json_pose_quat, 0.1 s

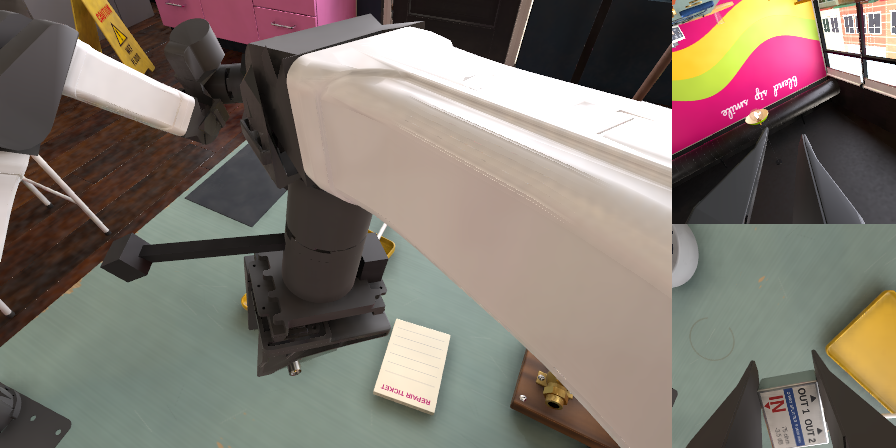R 202 -11 148, -11 15 -98, 77 64 1, 44. L 607 91 159, 27 -96 10, 82 28 49, 26. Camera 72 -154 485, 62 29 -73, 39 -92 -4
{"right": {"position": [0.202, -0.011, 0.148], "rotation": [0.084, -0.420, -0.903, -0.043], "gripper": 0.044}, "left": {"position": [0.607, 0.091, 0.159], "rotation": [0.687, 0.528, 0.413, -0.283], "gripper": 0.026}}

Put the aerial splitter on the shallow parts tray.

{"right": {"position": [0.187, -0.015, 0.152], "rotation": [0.084, -0.414, -0.905, -0.046], "gripper": 0.034}}
